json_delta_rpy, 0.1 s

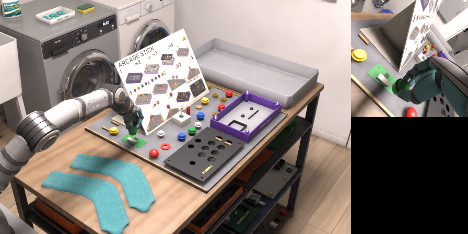R 642 -26 105, 0 0 -100, 100 9 0, 18, tips 12 22 104, 18 54 106, 3 53 105. Base. Camera -284 -967 1023, 65 52 -55, 63 -77 1

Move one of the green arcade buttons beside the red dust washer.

{"arm": {"position": {"x": 13.1, "y": -11.7, "z": -11.6}, "rotation": {"roll": -0.2, "pitch": 0.2, "yaw": 0.3}, "grip": 0.04}}
